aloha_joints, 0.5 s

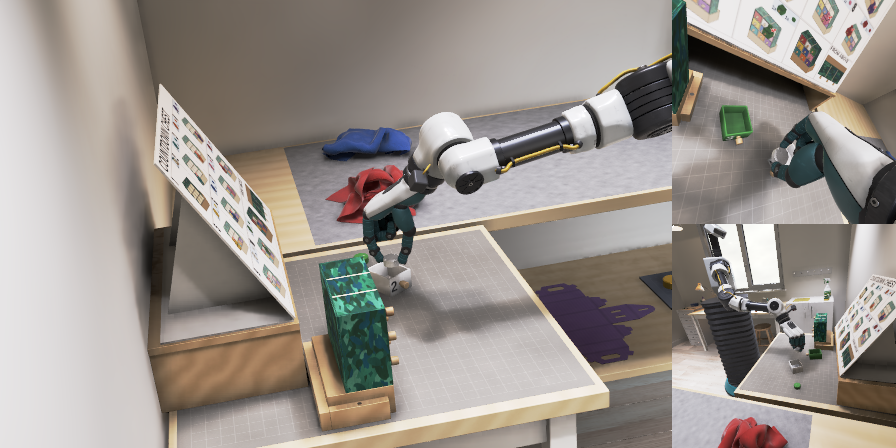R joints 10 57 59 33 -52 42, 375 -749 85, 0 0 -100, 53 -85 0, 12, tips 15 28 124, 15 67 126, 6 44 68, -10 41 61, -21 40 55. Torso joints 399. Base. Camera 1252 388 772, -52 -76 -40, -79 60 -11
[0.171, 0.994, 1.026, 0.568, -0.900, 0.731, 0.13, 0.015, 0.028, 0.124, 0.015, 0.067, 0.126, 0.006, 0.044, 0.068, -0.010, 0.041, 0.061, -0.021, 0.040, 0.055, 0.399, 0.000, 0.000, 0.000]

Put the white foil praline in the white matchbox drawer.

[0.166, 0.996, 1.033, 0.567, -0.902, 0.737, 0.00, 0.014, 0.032, 0.123, 0.015, 0.062, 0.125, 0.006, 0.044, 0.069, -0.010, 0.041, 0.061, -0.020, 0.040, 0.056, 0.399, -0.061, -0.053, 0.057]
